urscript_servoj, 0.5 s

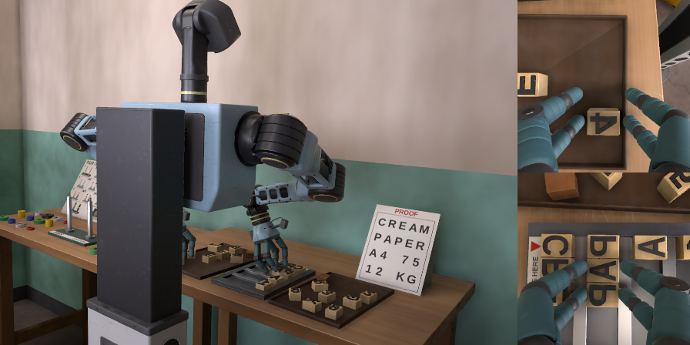R joints 67 1 -100 79 -116 99 82, 394 -14 38, 3 -40 -92, -100 -2 -2, 35, tips 19 -26 131, 19 26 131, -19 25 131, -19 -28 132. L joints 81 93 -125 129 -95 43 -155, 267 265 36, -2 -41 -91, -100 6 0, 47, tips 19 32 131, 19 -31 131, -19 -31 131, -19 32 131. Torso joints 787. Base. Camera -718 -772 484, 79 60 -12, 60 -80 4
servoj([1.1710, 0.0196, -1.7440, 1.3743, -2.0211, 1.7317, 1.4226]) # right
rq_move(174) # right
set_thumb([0.019, -0.026, 0.131]) # right
set_index([0.019, 0.026, 0.131]) # right
set_middle([-0.019, 0.025, 0.131]) # right
set_ring([-0.019, -0.028, 0.132]) # right
servoj([1.4181, 1.6179, -2.1860, 2.2466, -1.6598, 0.7534, -2.7032]) # left
rq_move(149) # left
set_thumb([0.019, 0.032, 0.131]) # left
set_index([0.019, -0.031, 0.131]) # left
set_middle([-0.019, -0.031, 0.131]) # left
set_ring([-0.019, 0.032, 0.131]) # left
set_torso([0.787])
set_base([0.000, 0.000, 0.0000])

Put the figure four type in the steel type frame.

servoj([1.1716, 0.0226, -1.7441, 1.3804, -2.0210, 1.7330, 1.4247]) # right
rq_move(147) # right
set_thumb([0.019, -0.032, 0.131]) # right
set_index([0.019, 0.032, 0.131]) # right
set_middle([-0.019, 0.031, 0.131]) # right
set_ring([-0.019, -0.027, 0.130]) # right
servoj([1.4168, 1.6159, -2.1867, 2.2452, -1.6605, 0.7512, -2.7023]) # left
rq_move(177) # left
set_thumb([0.019, 0.023, 0.130]) # left
set_index([0.019, -0.022, 0.130]) # left
set_middle([-0.019, -0.022, 0.130]) # left
set_ring([-0.019, 0.022, 0.130]) # left
set_base([0.000, 0.000, 0.0001])
